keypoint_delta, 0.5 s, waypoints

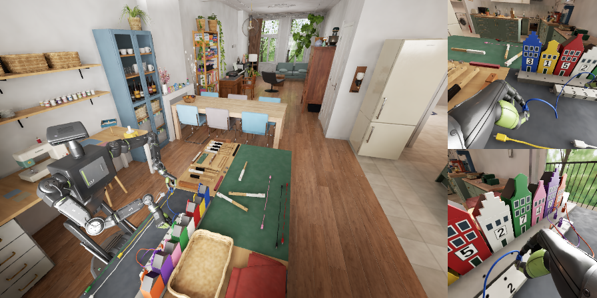R -340 1008 779, 60 79 12, 20 -1 -98, 1, tips 15 35 124, 16 58 126, 7 45 63, -10 43 56, -22 42 51. L -412 977 1071, 7 78 -62, -99 -1 -12, 1, tips 15 -37 124, 16 -60 125, 6 -45 63, -10 -43 56, -22 -42 51. Base. Camera 1077, -1 51 86, 100 2 0

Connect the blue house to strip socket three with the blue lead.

R502504501501500496499500504t501513496i502487496m500500500r500500500l501500500 L500500500505500500496500499t501489496i501511496m500501500r500500500l501501500 B500500500
